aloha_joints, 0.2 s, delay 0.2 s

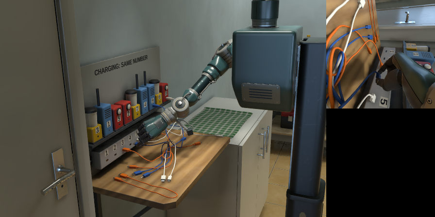R joints 73 53 -118 102 -57 -12 73, 549 -107 69, 74 6 -67, -1 100 7, 3, tips 12 35 124, 15 60 126, 7 45 63, -10 43 56, -22 42 51. Torso joints 825. Base. Camera -146 1043 625, 43 -85 -29, -90 -44 -3
[1.281, 0.927, -2.055, 1.778, -0.996, -0.204, 1.269, 0.03, 0.012, 0.035, 0.124, 0.015, 0.060, 0.126, 0.007, 0.045, 0.063, -0.010, 0.043, 0.056, -0.022, 0.042, 0.051, 0.825, 0.000, 0.000, 0.000]

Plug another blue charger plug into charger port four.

[1.241, 0.918, -2.017, 1.750, -1.034, -0.196, 1.284, 0.00, 0.017, 0.049, 0.120, 0.017, 0.047, 0.121, 0.007, 0.045, 0.063, -0.011, 0.043, 0.055, -0.022, 0.042, 0.051, 0.825, 0.000, 0.000, 0.000]
